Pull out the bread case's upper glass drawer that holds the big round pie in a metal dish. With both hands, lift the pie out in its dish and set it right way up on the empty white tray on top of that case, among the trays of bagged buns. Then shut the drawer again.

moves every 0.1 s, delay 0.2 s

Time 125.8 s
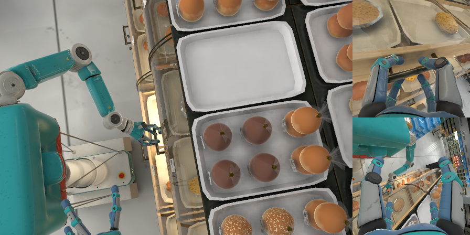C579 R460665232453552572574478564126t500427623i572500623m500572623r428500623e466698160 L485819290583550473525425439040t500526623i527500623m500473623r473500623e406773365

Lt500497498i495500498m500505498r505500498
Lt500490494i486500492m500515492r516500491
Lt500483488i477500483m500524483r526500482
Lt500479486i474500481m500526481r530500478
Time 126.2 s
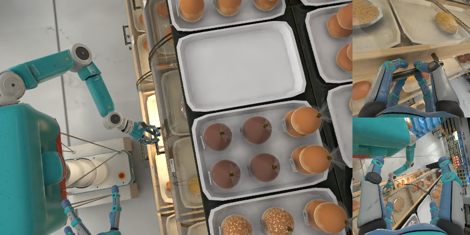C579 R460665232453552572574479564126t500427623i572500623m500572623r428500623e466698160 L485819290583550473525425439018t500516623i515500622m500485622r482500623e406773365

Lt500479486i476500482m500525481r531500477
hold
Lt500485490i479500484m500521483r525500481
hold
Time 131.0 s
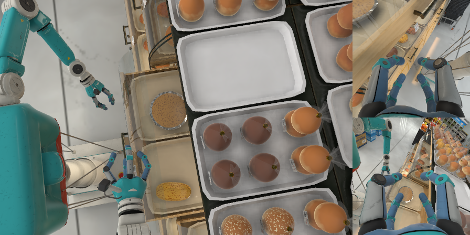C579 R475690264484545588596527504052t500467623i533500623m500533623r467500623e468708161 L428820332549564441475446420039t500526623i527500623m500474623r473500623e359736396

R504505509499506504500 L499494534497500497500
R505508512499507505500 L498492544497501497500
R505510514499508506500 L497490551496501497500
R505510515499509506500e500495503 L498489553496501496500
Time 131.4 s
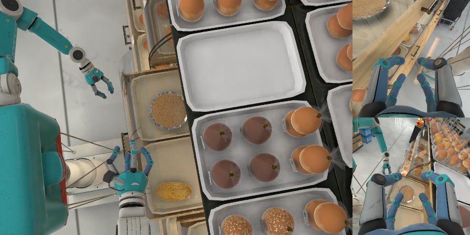C579 R477693268489545588594532496052t500467623i533500623m500533623r467500623e469708162 L427818346550561438472444422039t500526623i527500623m500474623r473500623e347737394

R506510515498509506500 L501490549496502496500
R506510515498509506500 L506490542497505497500
R506510515499509507500 L515491531497509498500
R506510514499509507500 L525491520498514499500
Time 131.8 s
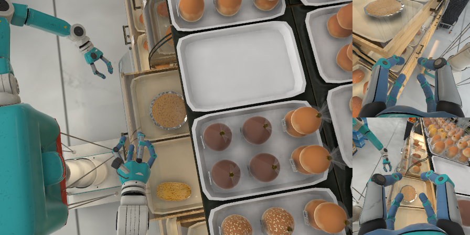C579 R479698274496547588590541483052t500467623i533500623m500533623r467500623e469705165 L427813368551554433467441426039t500526623i527500623m500474623r473500623e345739393

R506510514499509506500 L531491512499517500500
R506510515499509506500 L533491509499518500500
R506510515499509507500 L533492506499518500500
R505510515498509507500 L533492504499518499500
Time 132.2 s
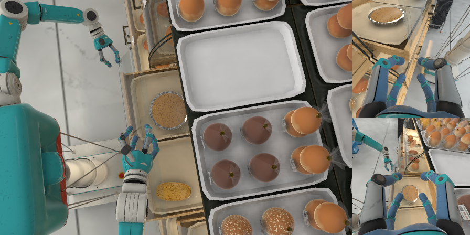C579 R482703281503548588582549470052t500467623i533500623m500533623r467500623e470704169 L438810376536552422451439437039t500526623i527500623m500474623r473500623e363748394

R505510515498508506500 L531493495499516499500
R505509514499508506500 L527496484499513500500
R504508512499508505500 L523498475498511500500
R503507510499507504500 L521500469498509500500
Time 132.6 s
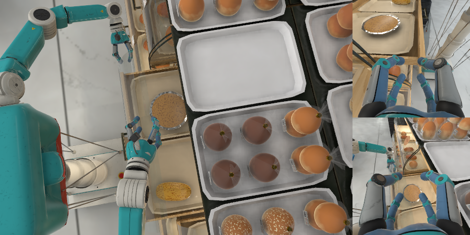C579 R486708287510551585572556459052t500467623i533500623m500533623r467500623e470703175 L452807376516550415437439453039t500526623i527500623m500474623r473500623e385754389

R502505508499505503500 L516501471499506500500
R501502505500503502500 L511500479499504500500
R500500502500501501500 L506499488
hold
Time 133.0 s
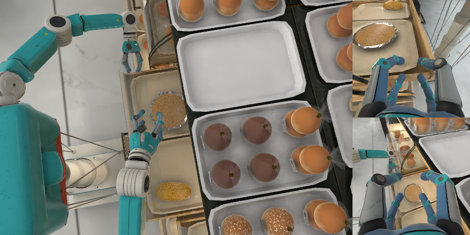C579 R488712292514553584564559452052t500467623i533500623m500533623r467500623e470702178 L460808364505547412432437462039t500526623i527500623m500474623r473500623e394756384

hold
R498499500
hold
R499499500 L498498499
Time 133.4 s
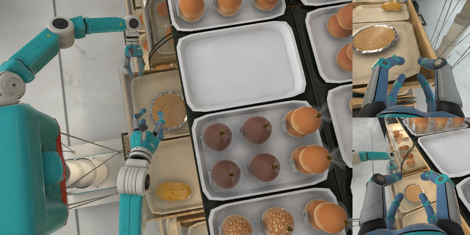C579 R488712292514553584564560451052t500467623i533500623m500533623r467500623e470702178 L461808362505547412432437463039t500526623i527500623m500474623r473500623e395757384

L495498499
L489499498
L483499497
L476498496
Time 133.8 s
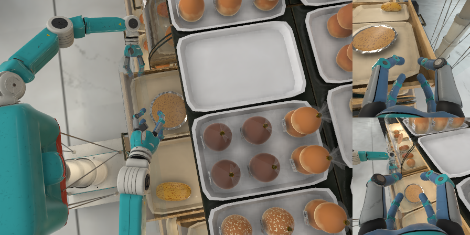C579 R488712292514553584564560451052t500467623i533500623m500533623r467500623e470702178 L459808362505547412432437463039t500526623i527500623m500474623r473500623e392757385

L469498495e469490513
L460499492t500503500e463489513
L455498492e459488512
L454498491t500504500
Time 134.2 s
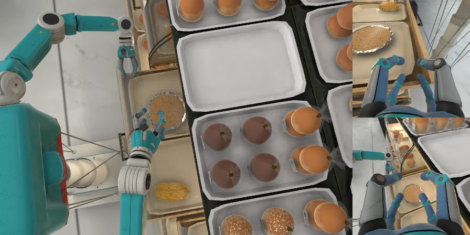C579 R488712292514553584564560451052t500467623i533500623m500533623r467500623e470702178 L449808360505547412432437462037t500524623i527500623m500474623r473500623e380753390

L455498492
L456498492t500504501
L455498492
L458498493t500504501
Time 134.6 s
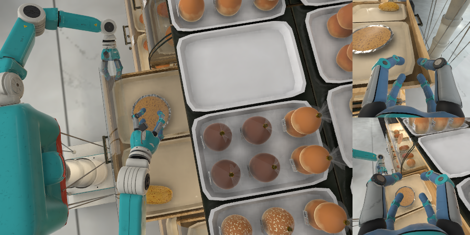C579 R488712292514553584564560451052t500467623i533500623m500533623r467500623e470702178 L431808357505547412432437462038t500525623i527500623m500474623r473500623e363747394

L462498493
L470498495
L477498496e484492499
L484499497500500499500e487498498
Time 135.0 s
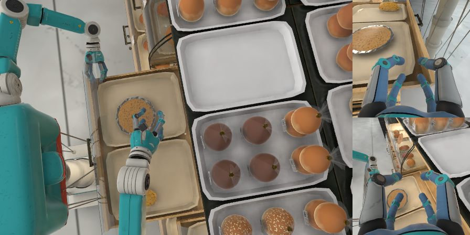C579 R488712292514553584564560451052t500467623i533500623m500533623r467500623e470702178 L415808354505547412432437463040t500527623i527500623m500474623r473500623e353740395

L488499498t500501500e488502497
L493499499
L496499499
Lt500500499
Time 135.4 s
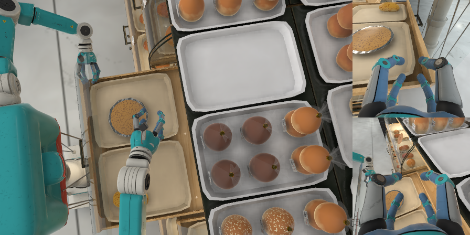C579 R488712292514553584564560451052t500467623i533500623m500533623r467500623e470702178 L409808353505547412432437463041t500528624i527500623m500474623r473500623e348739394

hold
hold
L504498497501498500500t500508500i506500500m500493500r493500500
L510497494503495500500t500510500
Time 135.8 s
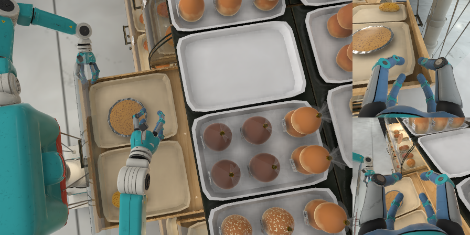C579 R488712292514553584564560451052t500467623i533500623m500533623r467500623e470702178 L409808353505547412431437463039t500526622i527500623m500474623r473500623e348739394

L521495490506491501500t500506500
L529494486508487502500t500501500i503500500
L535493483509485502500r499500500
L536492482510484502500t500498501
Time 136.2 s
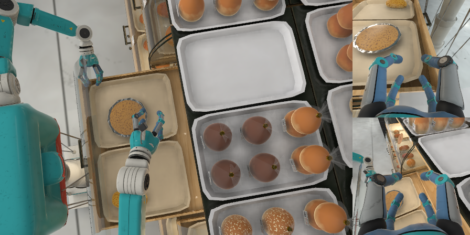C579 R488712292514553584564560451052t500467623i533500623m500533623r467500623e470702178 L418806348514554417438439450054t500535623i532500623m500467623r467500623e349737395

L535492483509485502500
L532493484508486502500
L525494488506489502500
L516495492504493501500
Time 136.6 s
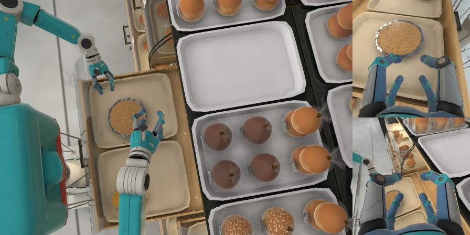C579 R488712292514553584564560451052t500467623i533500623m500533623r467500623e470702178 L433804341529565430454446430053t500533624i533500623m500467623r467500623e356734396

L507497496502496500500
L501498499
hold
hold
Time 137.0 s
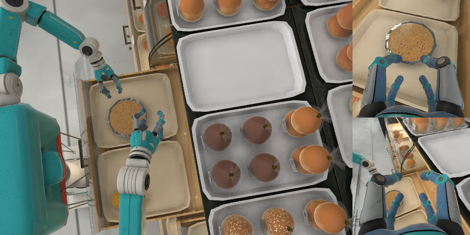C579 R488712292514553584564560451052t500467623i533500623m500533623r467500623e470702178 L438803339534568435459449425053t500533624i533500623m500467623r467500623e360733397

hold
R498501501
R494507504500498500500e500499502
R489515509500495500500e500499504
R485523512500493500500e500499506
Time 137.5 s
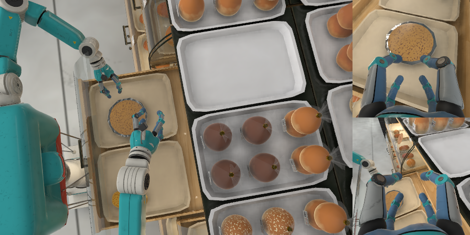C579 R487714293513553584564560452052t500467623i533500623m500533623r467500623e470702179 L438803339534568435459448425053t500533624i533500623m500467623r467500623e360733397

R482532514500492501500e500499506
R479538513501492501500e500499507
R477544511501492501500e500499508
R477550508501492502500e500500509
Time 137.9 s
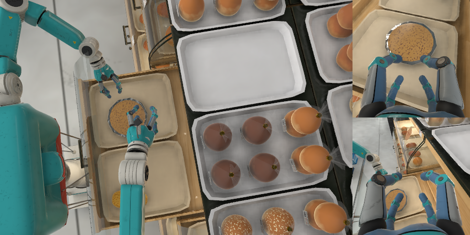C579 R479727299503553585569561460052t500467623i533500623m500533623r467500623e470701181 L438803339534568435459448425053t500533624i533500623m500467623r467500623e360733397

R479552504501493502500e500501510
R483553498501495502500e500501508
R487552492502497501500e499498510
R491549487
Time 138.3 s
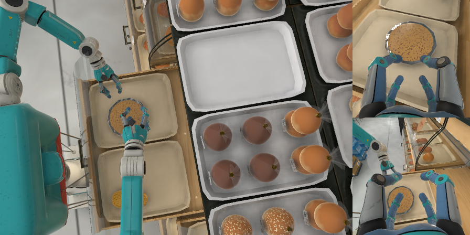C579 R470750300493551586570563468052t500467623i533500623m500533623r467500623e470701185 L438803339534568435459448425053t500533624i533500623m500467623r467500623e360733397

R496545484501502500500
R500540481500503500500e499498507
R504533480500504498500e500501504
R505527481500504497500e500501503
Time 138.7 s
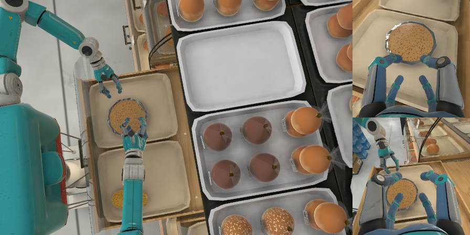C579 R468770293494550587570564468052t500467623i533500623m500533623r467500623e470701189 L438803339534568435459448425053t500533624i533500623m500467623r467500623e360733397

R505521483500504497500e499498505
R504514487499503498500e499497504
R503507492499502499500e499497503
hold
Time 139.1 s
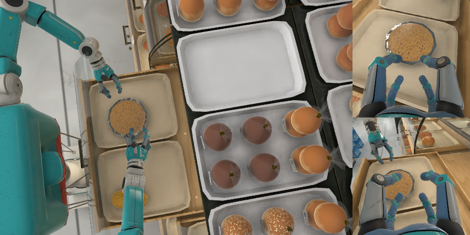C579 R470781286500550587570561464052t500467623i533500623m500533623r467500623e470701190 L438803339534568435459448425053t500533624i533500623m500467623r467500623e360733397

R499500499
hold
hold
hold
hold
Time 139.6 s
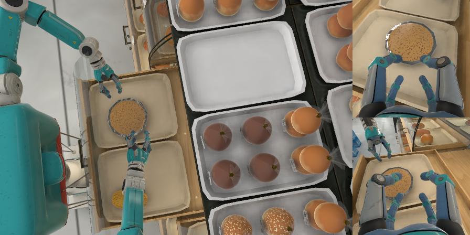C579 R471781285501550586570561463052t500467623i533500623m500533623r467500623e470700191 L438803339534568435459448425053t500533624i533500623m500467623r467500623e360733397

R499498500
R499497500
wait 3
R497505501499500500500 L500502498
R494512502498501500500 L501506496
R490523504496501500500 L504512492
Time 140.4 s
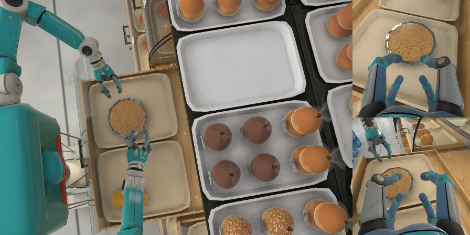C579 R471781285501550586570561463052t500467623i533500623m500533623r467500623e470700191 L438803339534568435459449425053t500533624i533500623m500467623r467500623e360734397

R487532505494501500500 L505517489
R486537505493502500500 L506519489
R486535505494502500500 L505518489
R489526504495501500500e493510527 L504515490
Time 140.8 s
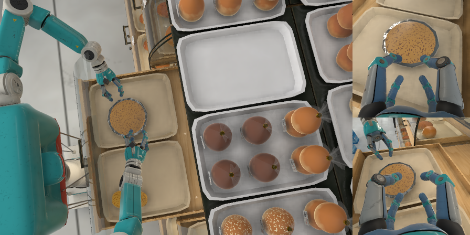C579 R466793287502556583569559458052t500467623i533500623m500533623r467500623e468704203 L440810336534568435459448425053t500533624i533500623m500467623r467500623e363741395

R492517502496501500500e494505519 L503511491
R497507501e497503509 L504506491
L505502491
L505499491
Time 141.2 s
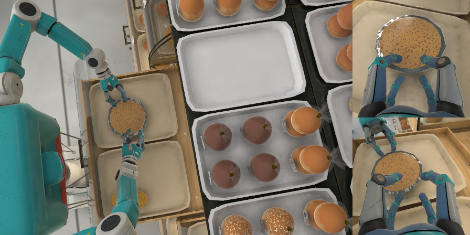C579 R462804289504562579568556453052t500467623i533500623m500533623r467500623e466708211 L442816331533568435459448425053t500533624i533500623m500467623r467500623e366747394

L504499490
L503499492
L501499495
R499499500
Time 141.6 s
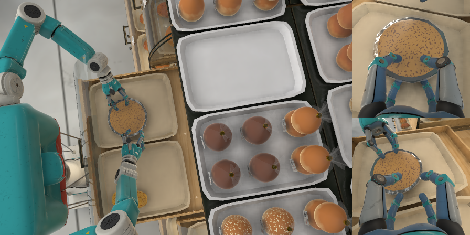C579 R462804288504562579568556453052t500467623i533500623m500533623r467500623e466707211 L444817327534568435459449425053t500533624i534500623m500467623r467500623e369749393

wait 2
Lt500494500r505500500
hold
R499499499 Lt500496500r501500500
Lt500489496i484500495m500516495r515500495
Lt500479490i470500487m500531487r530500486
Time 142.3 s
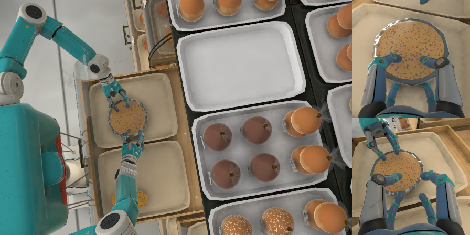C579 R462804288504562579568556453052t500467623i533500623m500533623r467500623e466708211 L444817327534568435459448425051t500530624i533500623m500466623r468500624e369749393

Lt500471484i461500478m500540478r539500477
Lt500474486i464500480r539500477
R499500499 Lt500478489i468500483m500539477r539500476
R499501499 Lt500482491i471499486m500539476r539499475
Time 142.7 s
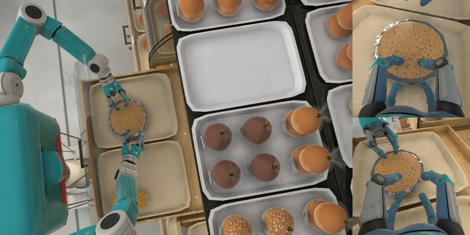C579 R462804288504562579568556453052t500467623i533500623m500533623r467500623e466708211 L445816327534567434459448425040t500522620i525500620m500469623r470500623e369749393

R499502499 Lt500481491i472500485m500538479r537500478
R500503500 L500502501
R499504501 L502502503502499502500
R499506502 L506501507502496502500
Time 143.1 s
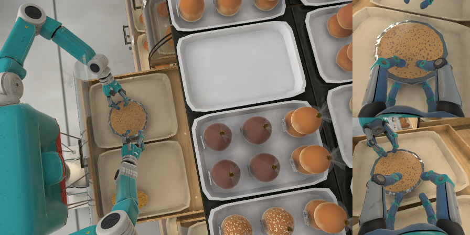C579 R462805288504562579568556453052t500467623i533500623m500533623r467500623e466709211 L445816327535566434458447426039t500521619i523500619m500469623r470500623e368750393

R500509503 L511502512503493502500
R501510504 L514502517503491502500
R501510505 L515502518502490502500
R500508505 L513502516502491503500
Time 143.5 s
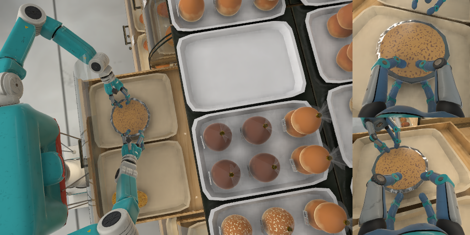C579 R462809289504562579568556453052t500467623i533500623m500533623r467500623e466713212 L449816330540566436464447423036t500521619i521500618m500471623r470500623e369750393

R499505503 L509502512502494503500
R500502501 L505502508
L502502504502498502500
L500502503
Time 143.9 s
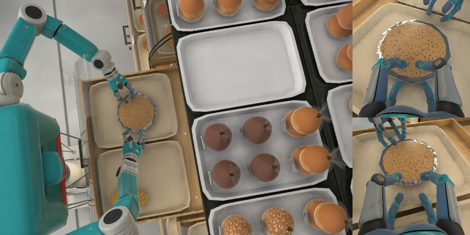C579 R462812291504562579568556453052t500467623i533500623m500533623r467500623e466716213 L453816335545566440470447420035t500520619i520500617m500471623r470500623e369750393

hold
Lt500483491i476500488m500535478r538500477
hold
Li477500489m500534479r537500478
R500500502 Lt500490495i484500494m500527486r530500485
R499501503 Lt500502501i500500502m500510495r513500495
R499503505 Lt500512504i512500506m500497500r499500500
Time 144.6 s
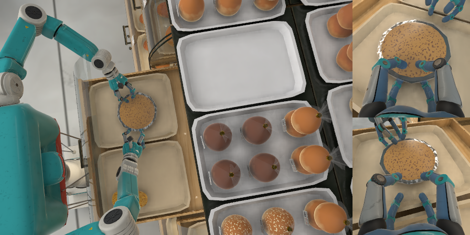C579 R462812291504562579568556453052t500467623i533500623m500533623r467500623e466716213 L454816335545566440471447420035t500520619i520500617m500472623r470500623e369750393

R499504507 L499502502502499503500t500514504i514500506m500495500r498500500
R499504508 L500501501t500513503i515500506r496500500
R499505508 L500500500t500505501i511500503r497500500
R499506507 L498499499t500501500i505500501m500499500
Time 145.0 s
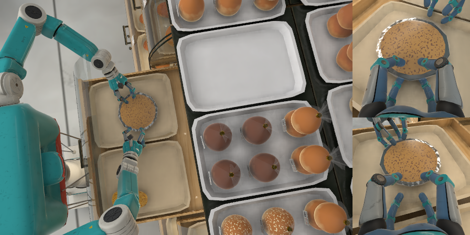C579 R462814293504562579569556453051t500467623i533500623m500532623r467500623e465718215 L453816335545567441472448419049t500531623i530500622m500469623r469500623e370749393

R498507506 L496499499t500499500i499500500
R498507506m500504501 L496499499i496500499
R499507506 L496499498e501496501
R499506507m500506501 L498499497
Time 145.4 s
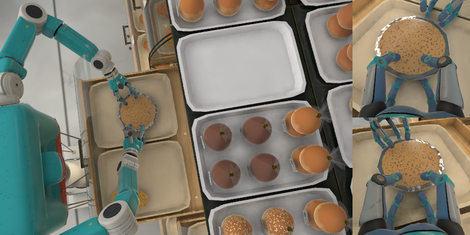C579 R462816297504562579569555453049t500467623i533500623m500530623r467500623e464721217 L452817335544568442473448419053t500534623i536500624m500467623r467500623e369748393

R499505507m500506500e497508505 L501499497
R499503506 L502499497
R499502504m500505500 L501499498
R500500502m500504500 L501499498
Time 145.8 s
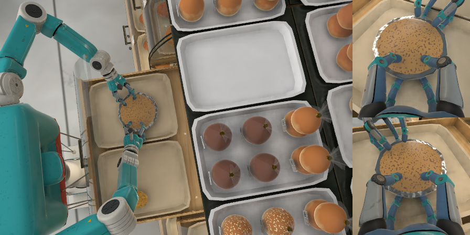C579 R462817300504562578569555453052t500467623i533500623m500533623r467500623e462722220 L452817334544568442473448419053t500533623i534500623m500467623r467500623e370748393

hold
hold
L499499500
Rt500504500i496500500m500499501r503500500 Lt500496500m500504500r504500500
